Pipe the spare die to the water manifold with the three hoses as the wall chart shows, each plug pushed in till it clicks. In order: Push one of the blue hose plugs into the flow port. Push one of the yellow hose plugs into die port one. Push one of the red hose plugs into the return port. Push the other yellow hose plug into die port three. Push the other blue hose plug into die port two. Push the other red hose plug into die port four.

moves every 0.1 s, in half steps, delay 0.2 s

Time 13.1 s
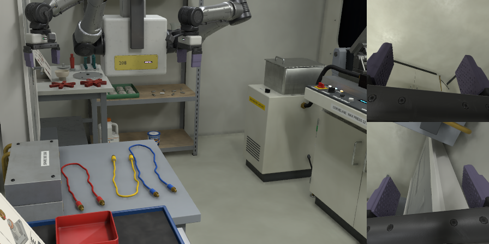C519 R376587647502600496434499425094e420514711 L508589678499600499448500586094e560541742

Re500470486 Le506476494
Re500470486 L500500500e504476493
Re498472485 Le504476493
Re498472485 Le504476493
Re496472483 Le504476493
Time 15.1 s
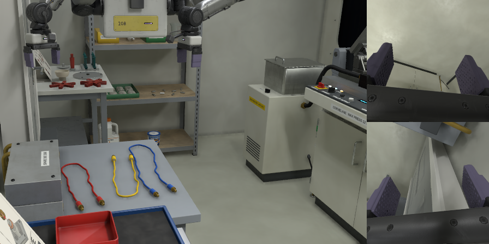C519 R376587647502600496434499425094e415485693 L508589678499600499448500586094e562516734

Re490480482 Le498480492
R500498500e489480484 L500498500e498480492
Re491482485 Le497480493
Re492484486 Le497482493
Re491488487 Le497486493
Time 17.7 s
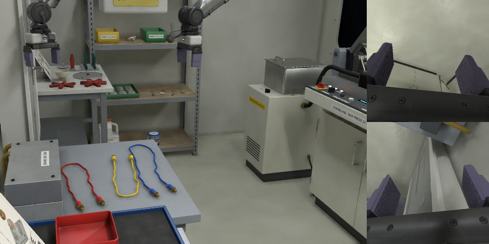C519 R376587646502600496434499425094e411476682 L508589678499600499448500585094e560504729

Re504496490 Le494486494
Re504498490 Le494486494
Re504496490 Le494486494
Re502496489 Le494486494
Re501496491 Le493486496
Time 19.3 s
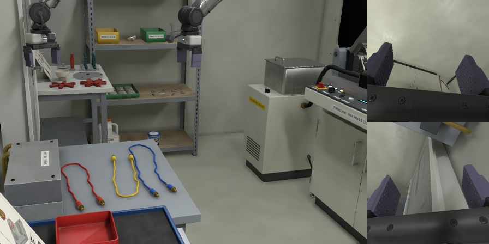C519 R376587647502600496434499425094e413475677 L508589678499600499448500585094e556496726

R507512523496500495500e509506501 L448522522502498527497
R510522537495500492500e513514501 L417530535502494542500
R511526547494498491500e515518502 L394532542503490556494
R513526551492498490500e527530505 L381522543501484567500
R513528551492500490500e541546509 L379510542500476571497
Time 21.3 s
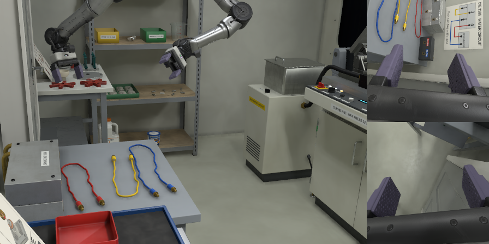C519 R388613694533590471435499424094e433521691 L493602700481536409451416478067e567551779

R514526549492498490500e514562542 L586550585530452490496e511500550
R515526552493500489500 L582544591532454490500e511498547
R512526548492500490500 L576540597532458490500e512494545
R509520539493500493500 L570536603534460488500e511492542
R508514529496500495500 L567530608535462486496
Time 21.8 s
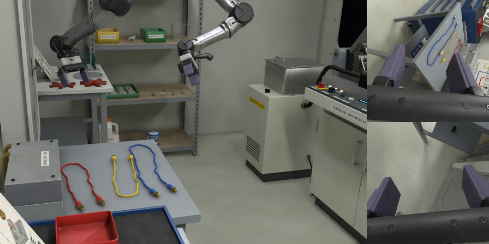C519 R392620708542584464435500424094e433535699 L517615723525560424466432435063e570550793

R503508514 L560522611536466485500
L557516616537468486500
L553510618537468486500
L549502621538470484496
L544494622540472485500e512480529
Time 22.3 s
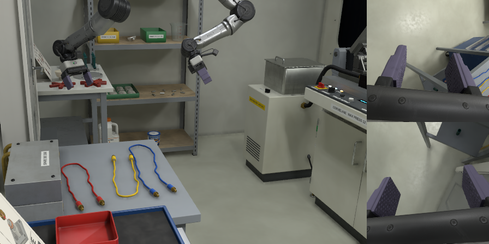C519 R393623713544581462435500424094e433539701 L534622754554574461485462409059e573547805

L540488617540474485500
L530484595534480488500
L519486568526486493500
L509492534514492497500
hold
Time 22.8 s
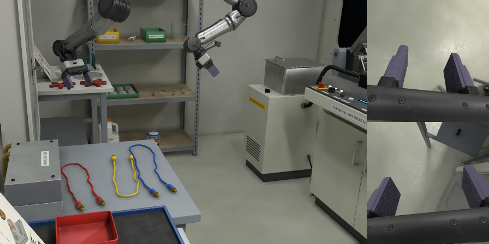C519 R393623713544581462435500424094e433539701 L544619785568573500505496400055e576542812

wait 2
L500500500
hold
B501500498
B503500494
B506500487
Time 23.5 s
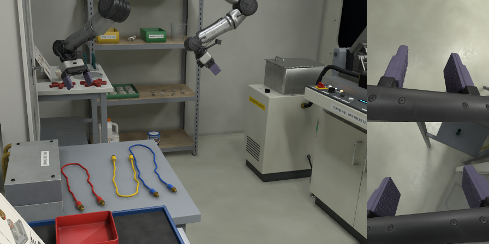C519 R393623713544581462435500424094e433539701 L545619787569572505507500400055e576541812

B510500480
B514500474
B517501467
B521501460
B525502455
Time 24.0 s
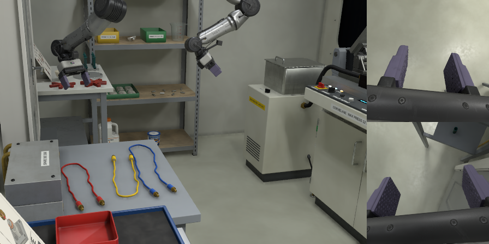C519 R389623712541581459430500428094e427539696 L546619775569572500500500400055e579541795

R499498497498500499500 B528504450
L503500499 B531505444
B535506439
B538509434
B541513430
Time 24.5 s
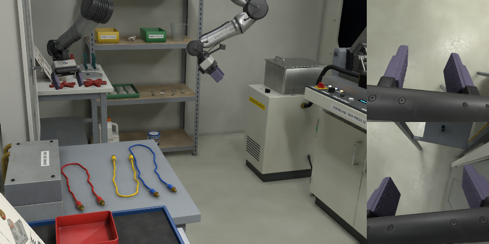C519 R380623709533581451418500443094e413539685 L546619741568572487481500402055e583541751

B543515427
B545518425
B546522422
B546526420
B545530418
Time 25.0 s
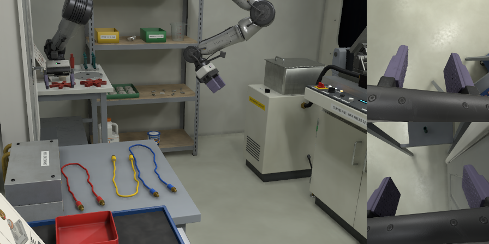C519 R372623705519581444405500468094e398539673 L540619690561572468454500411055e579541689

B544533417
B543535417
B540538417
B536540418
B533541420
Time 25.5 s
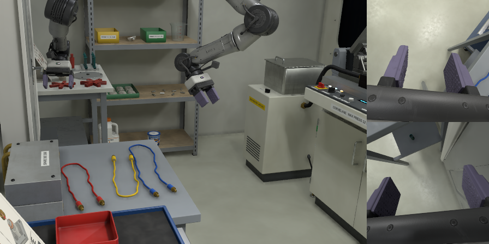C519 R371623704500581441400500499094e386539666 L526619637548572451429500430055e563541623

R497500501 B529541422
B525540424
B521539427
B517538431
L502500501498500499500 B514536435
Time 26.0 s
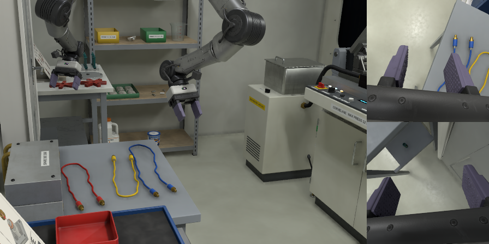C519 R379623706481581444405500532094e382539665 L504619592530572438410500457055e539541572

B511532440
B508529444
B506526449
B505523455
B503520461
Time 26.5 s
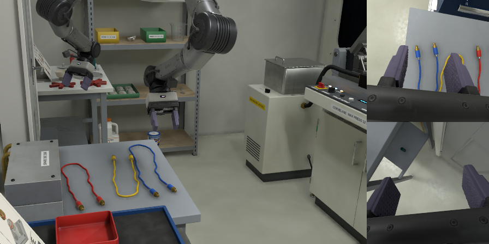C519 R390623708470581449414500551094e384539668 L488619571516572432403500477055e516542542

B502516468
B501513474
B500509480
L502500501 B501506487
B500503494
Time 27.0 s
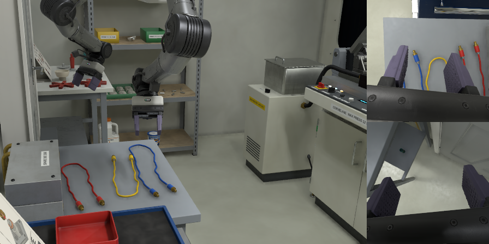C519 R397623710463581454421500562094e386539671 L477619561507572431401500490055e502542530

hold
hold
hold
hold
hold
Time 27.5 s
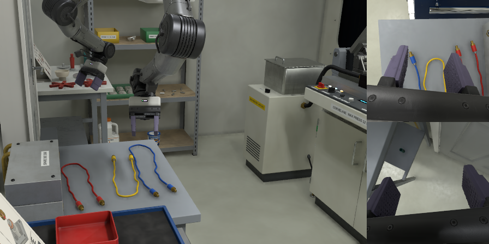C519 R398623710463581454422500563094e387539671 L475619560506572431400500491055e501542529

hold
L500510500500496500500
L503526499500488500500
L509548501500478500500
L516566501500472500500
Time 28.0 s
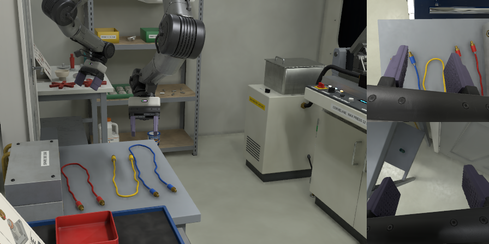C519 R398623710463581454422500563094e387539671 L475620560508572431401500489055e501543530

L522578499500466500500
L527580498500464500500
L524578499500464500500
L516572501500468500500
L506554501500480500500
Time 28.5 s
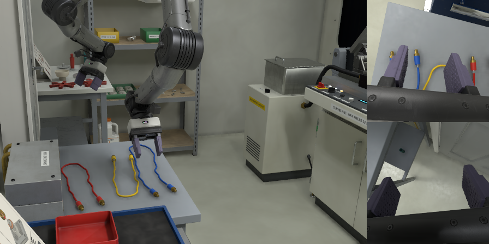C519 R398623710463581455422500563094e387539671 L481640559528571436408500460055e501554539

L502536501500492500500
hold
L500504500502500501500
hold
hold
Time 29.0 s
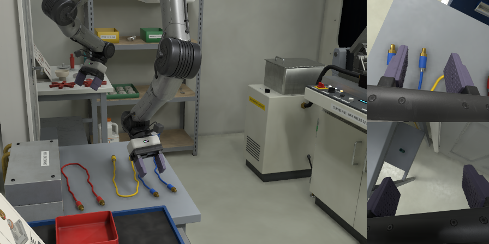C519 R398623710463581454422500563094e387539671 L482651560536571440414500448055e499558543

L502508501500500500471
L502520501500498500500
L501538503500496500500
L501550503500496500500
L501548503500496500500
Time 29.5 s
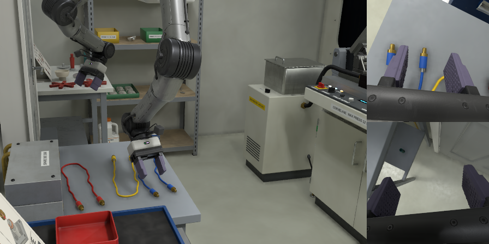C519 R398623710463581454422500563094e387539671 L482654560537571440415500447046e499560546

L500538500
L501528498
L500522500
hold
hold
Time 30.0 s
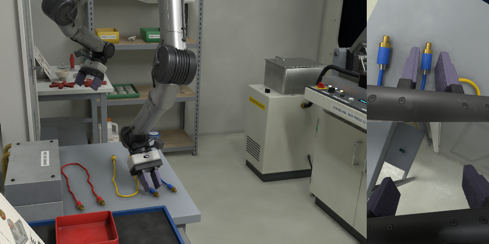C519 R398623710463581455422500563094e387539671 L483665560538571441416500445026e496566552

hold
L500500500500500500474
hold
hold
hold
hold
